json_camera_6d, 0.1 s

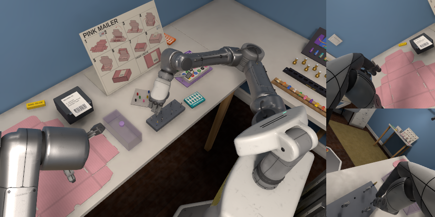R -24 12 1161, -20 65 73, -33 66 -68, 0, tips 17 42 134, 18 59 136, 7 48 71, -11 45 62. L -270 136 689, -7 62 78, 82 48 -31, 104, tips 9 10 133, 25 -112 135, 6 -113 135, -11 -113 131. Camera 977, 7 -62 -78
{"right": {"position": [-0.024, 0.012, 1.161], "rotation": [0.924, 0.373, -0.087, -0.330, 0.658, -0.677], "gripper": 0.000, "thumb": [0.017, 0.042, 0.134], "index": [0.018, 0.059, 0.136], "middle": [0.007, 0.048, 0.071], "ring": [-0.011, 0.045, 0.062]}, "left": {"position": [-0.270, 0.136, 0.689], "rotation": [0.561, -0.626, 0.542, 0.825, 0.476, -0.305], "gripper": 0.104, "thumb": [0.009, 0.010, 0.133], "index": [0.025, -0.112, 0.135], "middle": [0.006, -0.113, 0.135], "ring": [-0.011, -0.113, 0.131]}}

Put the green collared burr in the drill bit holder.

{"right": {"position": [-0.014, -0.016, 1.145], "rotation": [0.890, 0.434, -0.139, -0.410, 0.629, -0.661], "gripper": 0.000, "thumb": [0.018, 0.049, 0.132], "index": [0.019, 0.051, 0.134], "middle": [0.007, 0.049, 0.069], "ring": [-0.011, 0.045, 0.061]}, "left": {"position": [-0.270, 0.136, 0.688], "rotation": [0.561, -0.626, 0.542, 0.825, 0.477, -0.304], "gripper": 0.104, "thumb": [0.009, 0.010, 0.133], "index": [0.025, -0.112, 0.135], "middle": [0.006, -0.113, 0.135], "ring": [-0.011, -0.113, 0.131]}}
